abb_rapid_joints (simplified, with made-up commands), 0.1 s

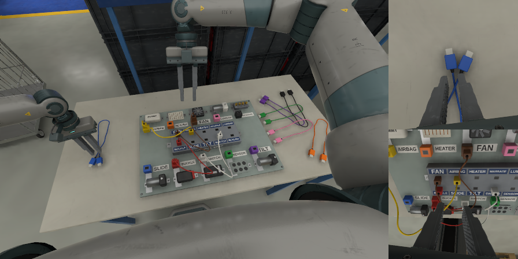R joints 95 23 -98 88 -58 92 73, 536 -69 217, -46 8 -88, -17 -99 0, 33. L joints 87 58 -113 111 -93 71 -117, 484 348 29, -15 -2 -99, -17 99 1, 18. Torso joints 795. Base. Head -11 57. Camera 124 -12 644, 53 -10 -84, -19 -98 0
T_ROB_R: MoveAbsJ [95.4,23.1,-98.4,88.0,-58.3,92.0,73.2], v10, fine, tool0;
T_ROB_R: g_MoveTo 32.8;
T_ROB_L: MoveAbsJ [87.5,58.3,-113.2,111.5,-92.9,71.2,-117.3], v10, fine, tool0;
T_ROB_L: g_MoveTo 17.7;
Set_torso [794.7];
Set_base [0.0,0.0,0.0];
Set_head [-10.9,57.2];

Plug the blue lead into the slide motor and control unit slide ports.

T_ROB_R: MoveAbsJ [95.4,23.1,-98.4,87.9,-58.3,92.1,73.2], v10, fine, tool0;
T_ROB_L: MoveAbsJ [85.7,58.1,-113.6,111.1,-95.4,69.0,-116.6], v80, fine, tool0;
Set_base [0.0,0.1,0.0];
